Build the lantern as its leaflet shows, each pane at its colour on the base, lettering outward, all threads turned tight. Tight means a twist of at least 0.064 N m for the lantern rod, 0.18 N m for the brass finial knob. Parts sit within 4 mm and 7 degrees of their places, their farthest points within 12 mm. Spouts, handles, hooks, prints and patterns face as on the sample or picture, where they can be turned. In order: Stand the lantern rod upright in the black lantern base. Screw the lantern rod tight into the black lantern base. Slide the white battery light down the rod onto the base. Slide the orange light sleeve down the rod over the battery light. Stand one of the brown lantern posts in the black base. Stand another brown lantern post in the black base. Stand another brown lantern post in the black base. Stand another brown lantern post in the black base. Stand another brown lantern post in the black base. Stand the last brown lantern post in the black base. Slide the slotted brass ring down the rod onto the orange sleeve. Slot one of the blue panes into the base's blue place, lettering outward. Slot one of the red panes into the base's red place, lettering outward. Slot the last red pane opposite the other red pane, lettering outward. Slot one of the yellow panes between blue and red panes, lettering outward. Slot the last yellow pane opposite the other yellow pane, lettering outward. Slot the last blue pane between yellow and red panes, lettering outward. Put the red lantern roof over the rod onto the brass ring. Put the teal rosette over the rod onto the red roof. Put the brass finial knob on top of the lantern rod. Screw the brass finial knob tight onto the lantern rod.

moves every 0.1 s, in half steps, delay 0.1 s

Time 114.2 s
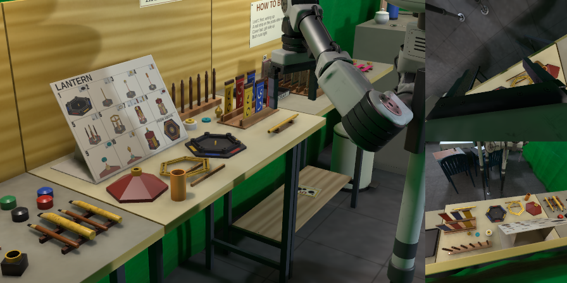C522 R545599561499600500416499446110e570583484

hold
R500494500
R500480500e500480500
R500466500e500464500
R500458500e502456499
R500466500e500466500
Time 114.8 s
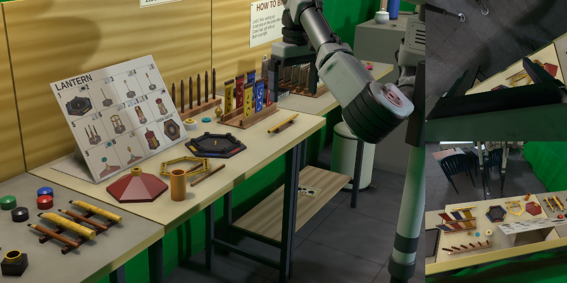C522 R545594561499600500416499446110e570579485

R500480500e500480500
hold
hold
hold
hold
R501500514497504500500e498474504
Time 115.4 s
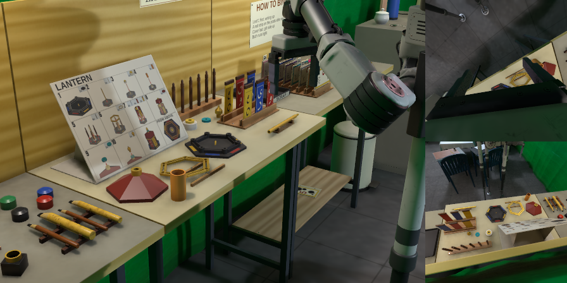C522 R545591561499600500416499446110e570575484

R502504533495510496500e494446512
R506516558491520494500e484414532
R506530578487526492500e471398554
R507538590485530494500e446420575
R505542594485530494500e423458595
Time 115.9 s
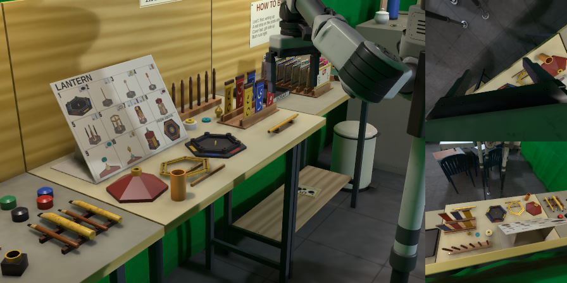C522 R546594572502600493410499457110e566559491

R505544594484532495500e415480606
R505546594484532495500e419490615
R505546594483530498500e428494621
R505548594483530498500e437498627
R504548592483530498500
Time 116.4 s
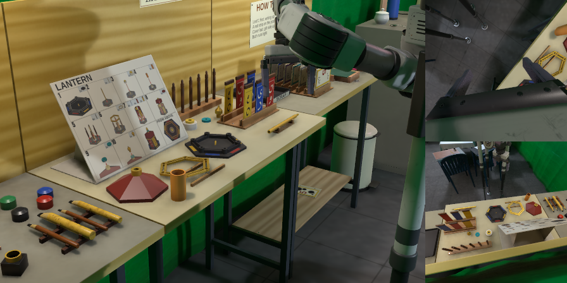C522 R548606596503597477401500484110e546552519

R505548591484530499500
R503548590484530502500
R503548590484530502500
R503550590484530502500e488522631
R501552589482530503500e501516632
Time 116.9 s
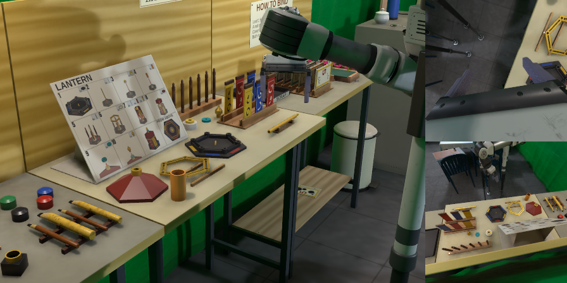C522 R548618620495592462401500511110e535556554

R500550587484530505500e514500626
R501548584486528505500e522502616
R500540570489522506500e521514594
R499534553492518503500e516522568
R499526538494514502500e513516548
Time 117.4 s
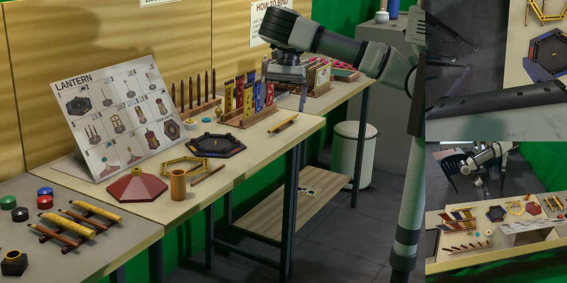C522 R549631642482586452406500535110e538559585

R500520527497510502500e514504539
R500518520497506502500e514492529
R498516514498504501500e514490525
R499510508
hold
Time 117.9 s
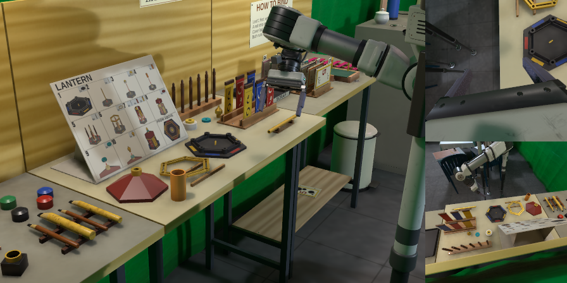C522 R549636649476583450410500543110e542560595

hold
hold
hold
R491494512500502500500
R482492529498504501460
R467496557497506502460
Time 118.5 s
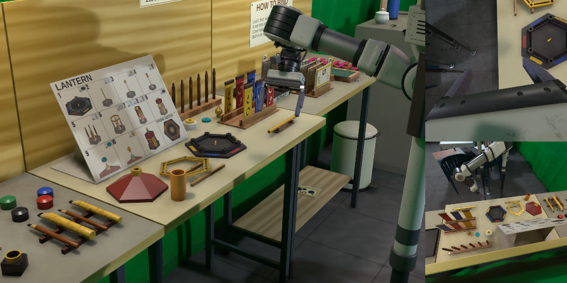C522 R547636651476583450410500544110e543560596

R458506581495510504460e533526570
R466514598494512502500e547532587
R483520605495514504460
R511524604496514505460
R533528598495514506460
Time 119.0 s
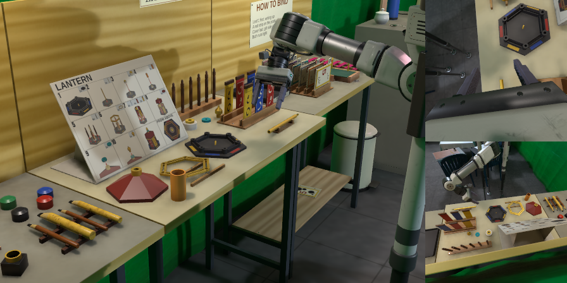C522 R541638674470580449414500551067e552567614

R551530585496512505472
R559528569498510504500e576534568
R551524549497508502500
R540518533498506501500
R524518519
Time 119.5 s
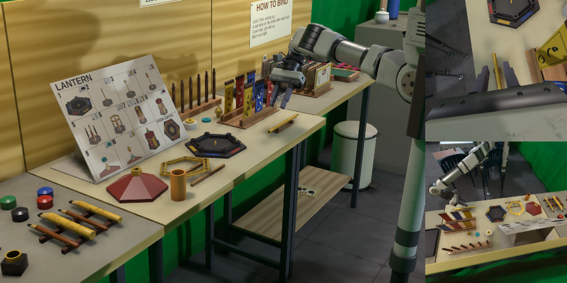C522 R553645692463577449419500559032e571578633

R516514511501502502500
R509510506
hold
hold
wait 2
R500514500
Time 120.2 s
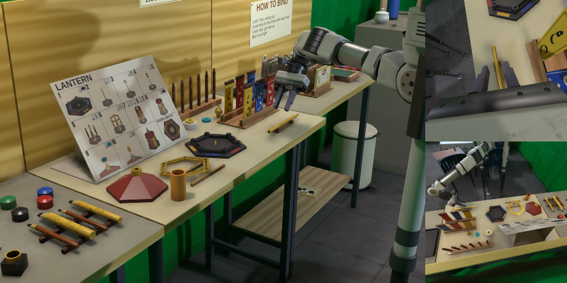C522 R556648694462577449420499560032e575581636

R502530499499498498500
R502546499497496500500
R502552499
R502548499500498500500
R500538497
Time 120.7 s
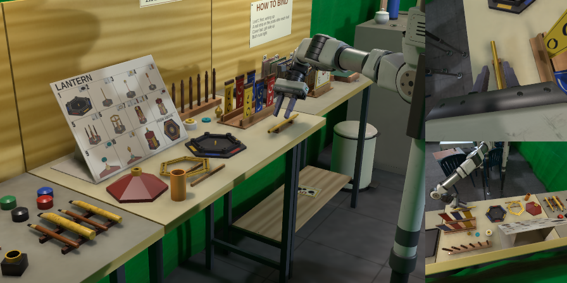C522 R556656694463577448419500558032e577587637

R500528500
R500520500
hold
R500502500
hold
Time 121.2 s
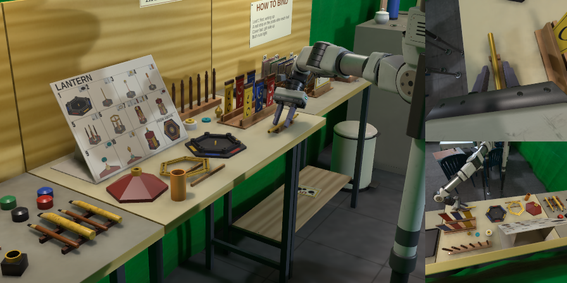C522 R556663694464577448418500557032e578592638

hold
R500500500500500500468
hold
hold
hold
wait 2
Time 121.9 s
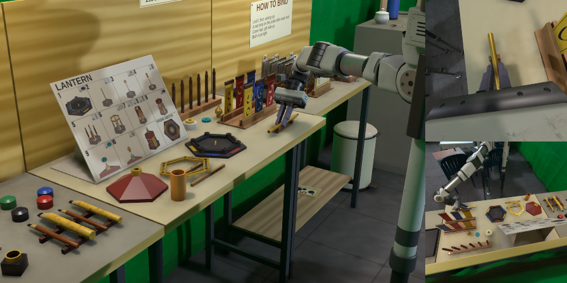C522 R556662694464577448418500557011e578592638

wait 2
R500484500e498486501
R500468500e494474499
R495450496503500498500e476456488
R488446491508500494500
R464448475522500486500
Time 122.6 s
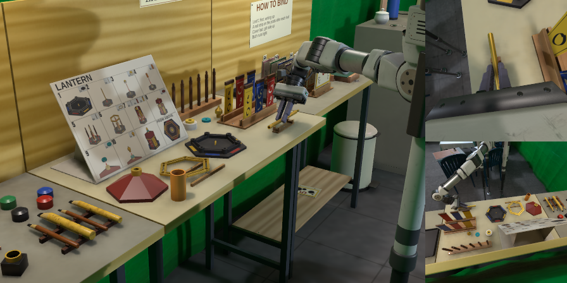C522 R556657693464578448418500558011e576587637

R442458456536500475500
R427462442543500468500
R425466439547500465500e378454344
R426468441548500464500e399470338
R426468441548500464500e418490337
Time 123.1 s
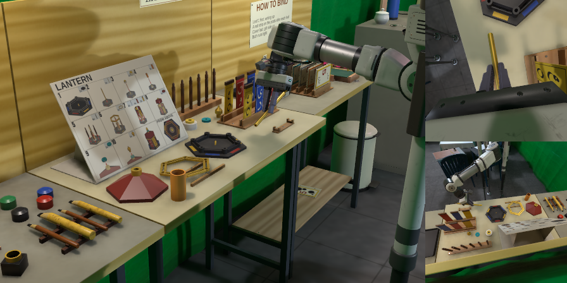C522 R542646682482595475419500559011e547572609

R423468440548500464500
R423472440549500466500
R423474440548502467500
R423474440546502465500e485558369
R422476439548500464500
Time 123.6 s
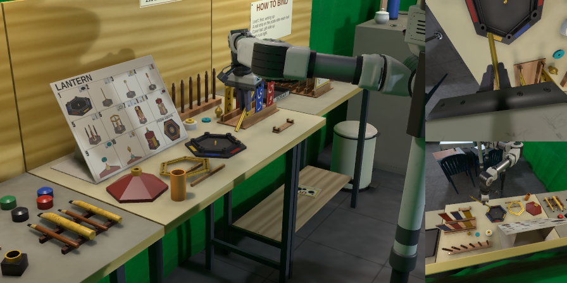C522 R522638667512598518420499559011e532577567

R423480437548500464500
R427488439545502467500e509580436
R434494445542502469500e511570462
R448504457532500476500e510554480
R464514469522500483500
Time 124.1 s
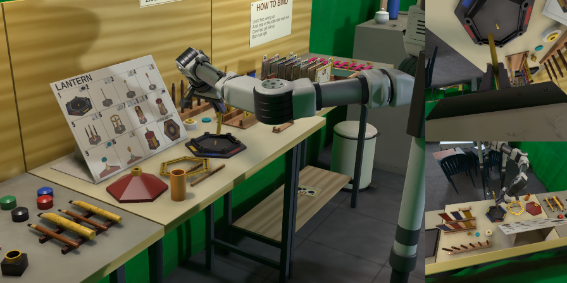C522 R502634651540575553420499560011e532596546

R481518484513500490500
R491518492
R496510498502500499500
hold
hold
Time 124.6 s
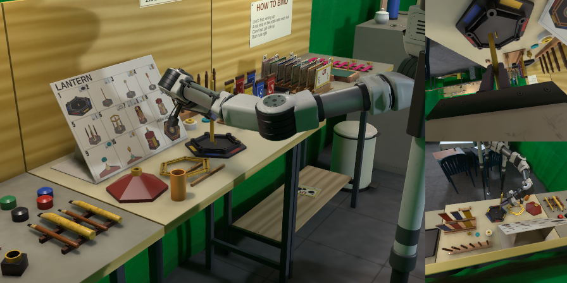C522 R497638646546564561420499560011e534603546

hold
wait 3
R506498511
R510498523
R512500533498500501500
R511500534497500502500
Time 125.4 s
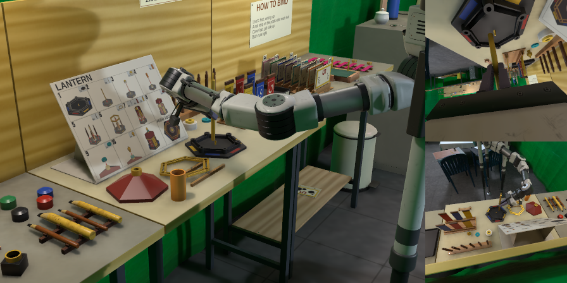C522 R498637650546564561420499560011e534603547

R510498530
R508498524
R504504512500500500500
R501510504e498494504
R500512500e498498501
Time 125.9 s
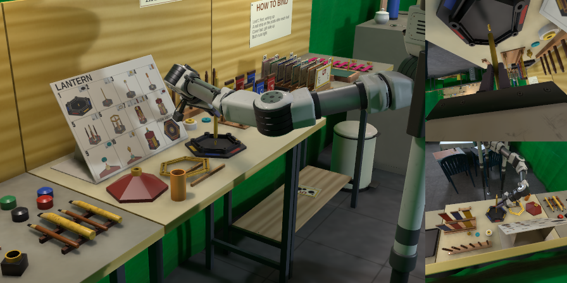C522 R500638656545566560420500560011e533603552

R500512500
R502514499
R500512500
hold
hold
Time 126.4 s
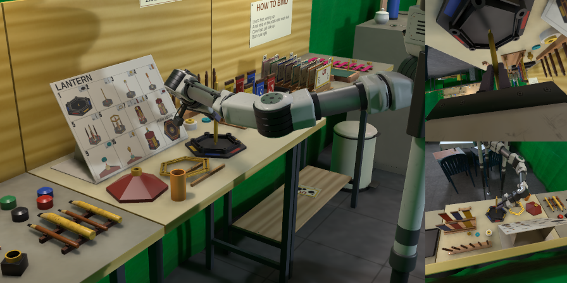C522 R500642656545566560420500560011e533604552

hold
R500502500
R500504500
R500506500
R500506500
hold
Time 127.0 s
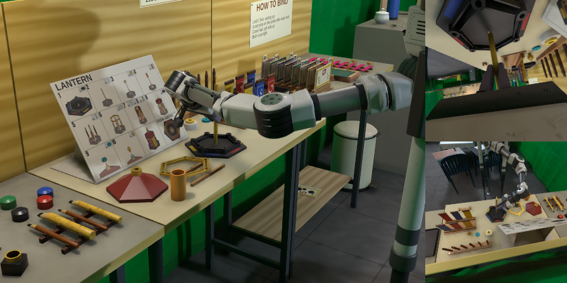C522 R500643656545566560420500560011e533604552

hold
hold
R501498502500500500519
hold
hold
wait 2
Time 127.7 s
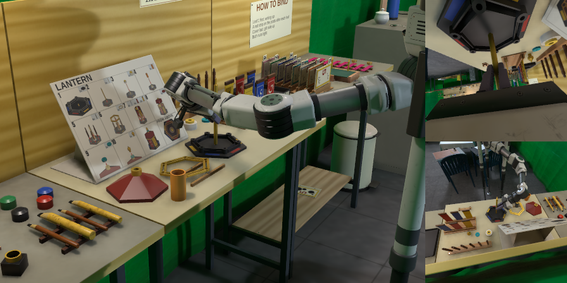C522 R500643656545566560420499560025e533605552

hold
hold
hold
R500492500500486500500
R500482500498470501500
R499468498496450501500e507480422
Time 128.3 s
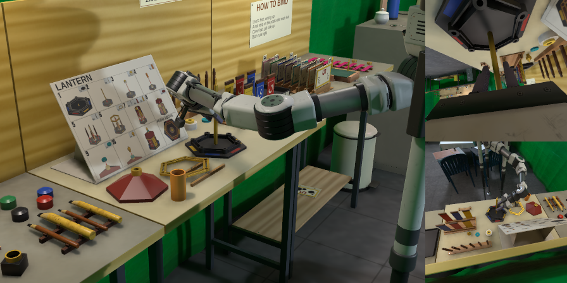C522 R500642656541566563416500555030e534605551

R497458500494434502500e507456412
R497456500490426503500
R500460500487424502500
R500462500484426499500
R500466500482428496500e499366508
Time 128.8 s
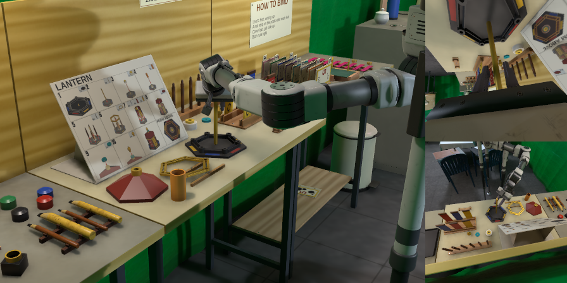C522 R500632656498572569400500498030e535591532

R499472498480430493500e500368537
R499474498477428490500e501388559
R497478500474428485500e502412573
R499480498474430482500e502432583
R499484498475432476500
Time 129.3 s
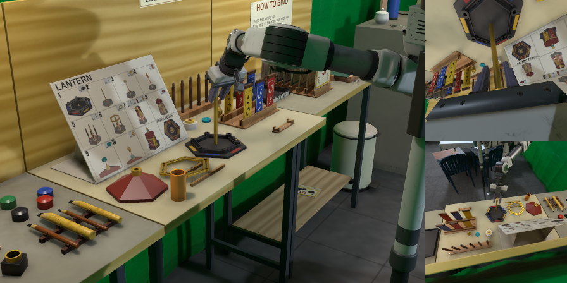C522 R500626656469586542421501439030e535561542

R499486498476432471500e495494581
R502490499478434467500e493514578
R502494499481436464500
R502496499485440464500
R502498499490446463500
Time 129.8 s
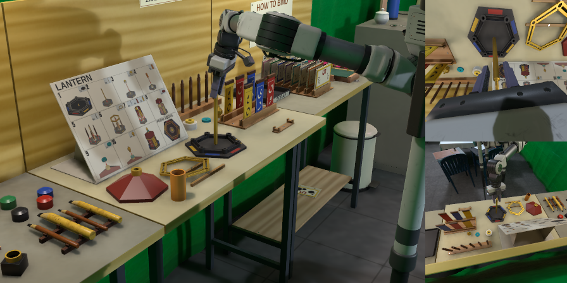C522 R500623655482598508469502405030e534558562

R501498502493460470500
R501500502496474481500
R500500500498488491500
R499500498500496497469
hold
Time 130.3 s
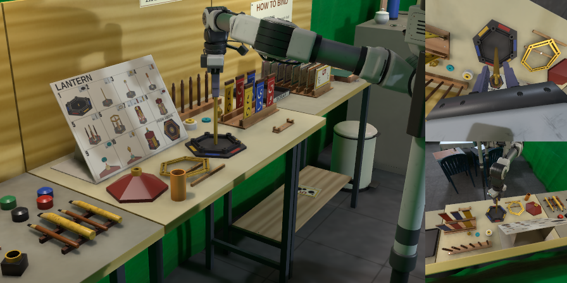C522 R500622655500600501496501400030e534563571

R500500500
hold
hold
hold
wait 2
R500500500500546500500e500500500
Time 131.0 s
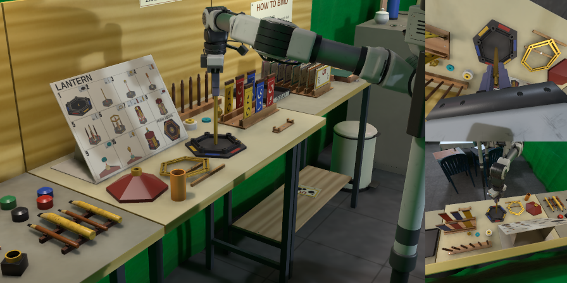C522 R500622655500600501496501400011e534563571

R500500500500592500500
R500500500500614500500e497512500
R500500500500614500500
R500500500500616500500e499508498
R500500500502616499500
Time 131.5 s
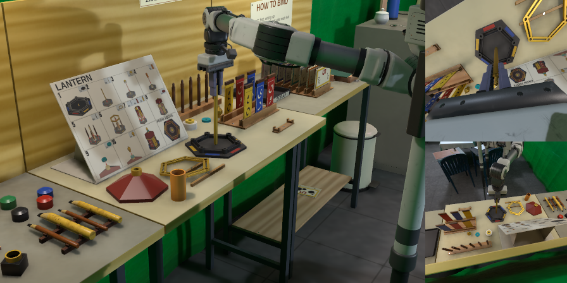C522 R500622655500600500423500436011e534565571

R500500500502616499500e498510497
R501500502502616499500
R501500502502616499500e499508498
R501502502502616499500
R501502502502616499500e499508496
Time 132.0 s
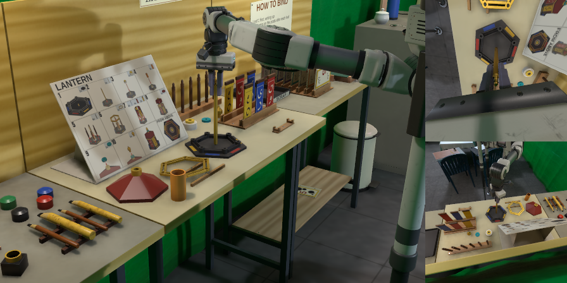C522 R500622655499600500406499534011e533568571

R500502500502616499500
R500502500502616499500
R501502502500616497500e498512501
R501502502500616497500
R501502502500616497500e500506500
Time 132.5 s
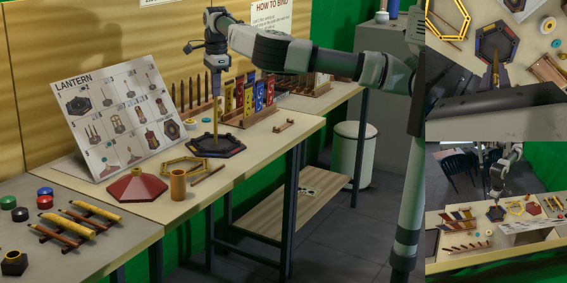C522 R500622655499600501482499598011e533570570

R500502500500616497500
R500502500500616497500e500506500
R500502500500616497500
R501502502502608499512
R501502502500570500500e500504500
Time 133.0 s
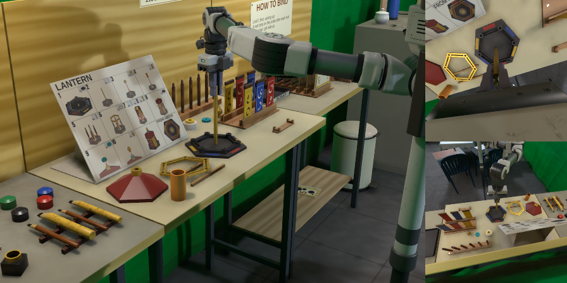C522 R500622655500600501575500566011e532572571

hold
R500500500
R500498500502492499500
R500500500502454499500
R500500500500412500500e502492499
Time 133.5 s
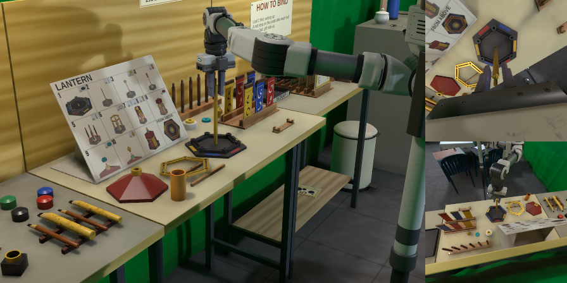C522 R500622655500600501585500553023e532573571

R500500500499390498500
R500498500500386500500e502488499
R499500498500386500500
R499500498498386501500
R500500500499386498500e501492502
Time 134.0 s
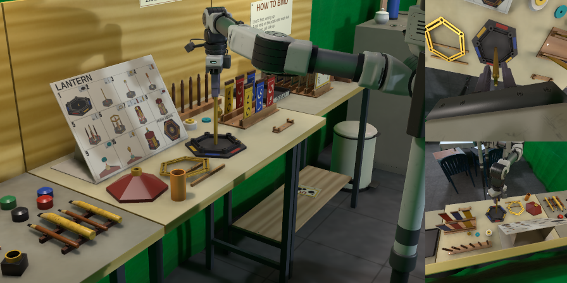C522 R500622655500600501503499600023e533571570

R501500502500386500500
R500500500500386500500e502488499
R500502500498386501500
R499500498498384501500e503486500
R500498500500384500500
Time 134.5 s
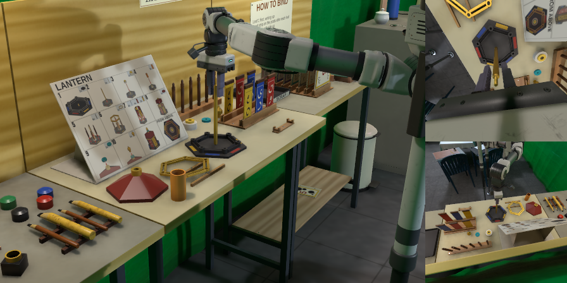C522 R500623655499600501411499546023e533568570

R500498500500386500500e503488500
R500500500500386500500
R500500500500386500500e503486500
R500500500500386500500
R500500500499386498500e504486505
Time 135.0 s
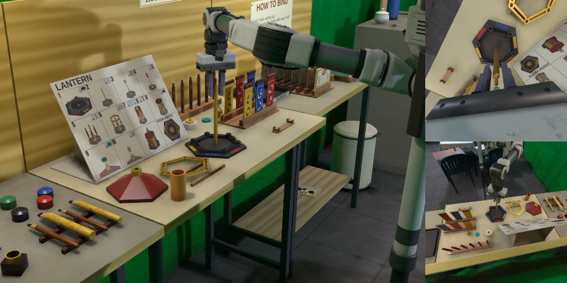C522 R500622655499600501410500456023e533566570

R500500500499386498500
R500500500500386500500
R500500500500384500500e503486500
R500500500500384500500
R500498500498386501500e505482504
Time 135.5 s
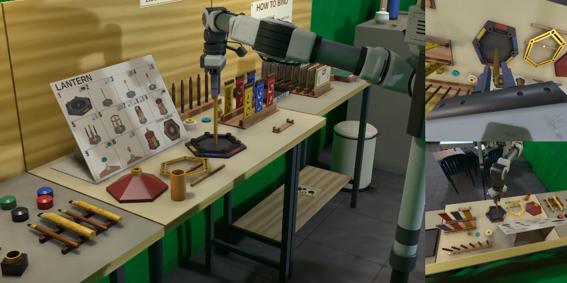C522 R500622655500600501491501400023e534563571

R501500502500386500500
R500500500500386500500e505482504
R499500498500386500500
R500500500500386500500e505482504
R500500500500386500500
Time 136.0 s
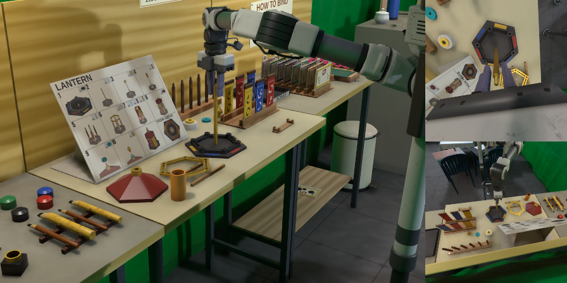C522 R500622655500600501581501441023e535559572

R500500500500392500500e506480505
R500500500500430500500
hold
hold
R500500500500500500476
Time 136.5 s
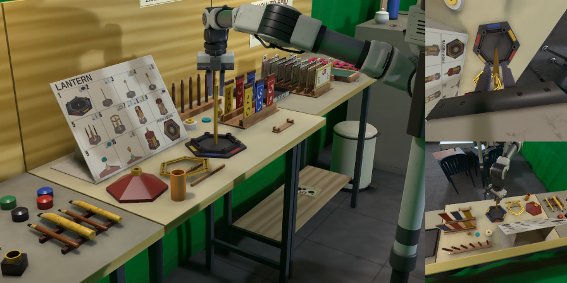C522 R500622655500600501600500499023e536556572

hold
hold
hold
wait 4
R500500500500546500500
R500500500500592500500
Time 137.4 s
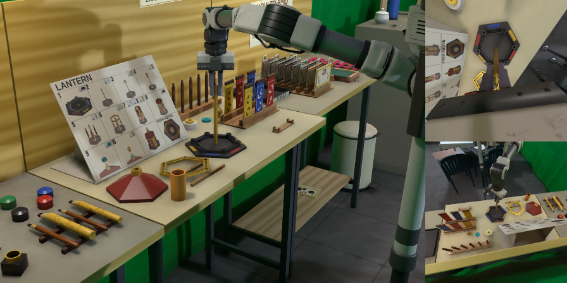C522 R500622655500600501600500498011e536555572

R500500500500612500500e495516496
R500500500500612500500
R500500500500614500500e494516499
R500500500500614500500
R500502500500614500500e496514498
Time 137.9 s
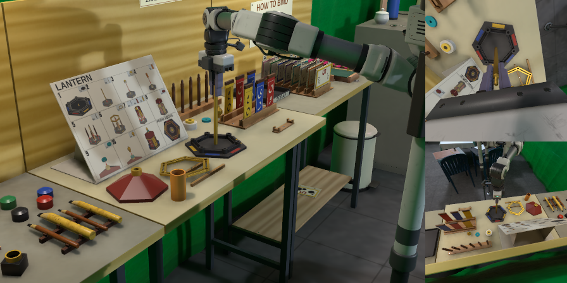C522 R500622655499600501559501419011e535560571

R500502500500614500500
R500502500500614500500e496514498
R500502500500614500500
R500502500500614500500e497510500
R500502500500614500500
